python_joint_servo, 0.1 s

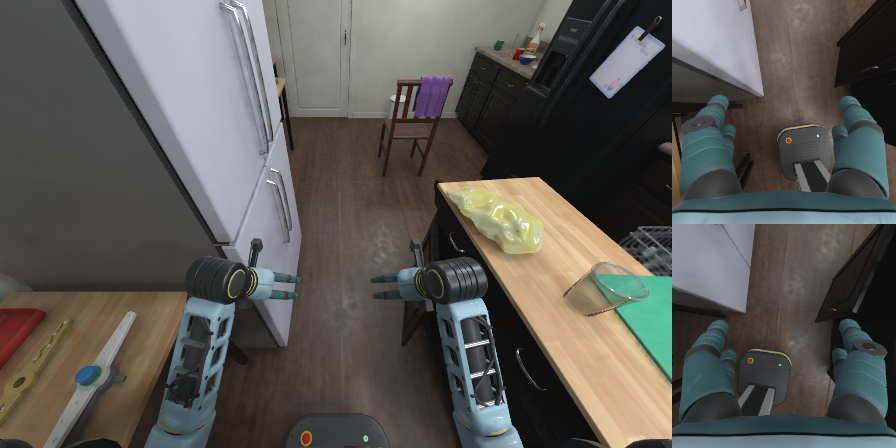R joints -8 1 -11 135 1 -99 94, 413 -163 400, 44 11 -89, 14 -99 -5, 112, tips 19 -66 131, 19 66 131, -19 66 131, -19 -66 131. L joints -8 3 -11 135 2 -100 95, 413 163 401, 44 -11 -89, -15 -99 5, 112, tips 19 66 131, 19 -66 131, -19 -66 131, -19 66 131. Torso joints 841. Base. Head 0 47. Camera 129 0 926, 68 0 -73, 0 -100 0
right.servo_j([-0.143, 0.016, -0.190, 2.349, 0.015, -1.735, 1.638])
right.gripper.move(0.112)
right.move_thumb(0.019, -0.066, 0.131)
right.move_index(0.019, 0.066, 0.131)
right.move_middle(-0.019, 0.066, 0.131)
right.move_ring(-0.019, -0.066, 0.131)
left.servo_j([-0.133, 0.045, -0.200, 2.348, 0.035, -1.742, 1.658])
left.gripper.move(0.112)
left.move_thumb(0.019, 0.066, 0.131)
left.move_index(0.019, -0.066, 0.131)
left.move_middle(-0.019, -0.066, 0.131)
left.move_ring(-0.019, 0.066, 0.131)
torso.move(0.841)
base.move(0.000, 0.000, 0.000)
head.move(0.000, 0.820)

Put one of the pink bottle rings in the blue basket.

right.servo_j([-0.142, 0.016, -0.190, 2.347, 0.016, -1.736, 1.637])
left.servo_j([-0.131, 0.045, -0.200, 2.346, 0.035, -1.742, 1.658])
base.move(0.045, 0.000, -0.016)
head.move(0.002, 0.820)
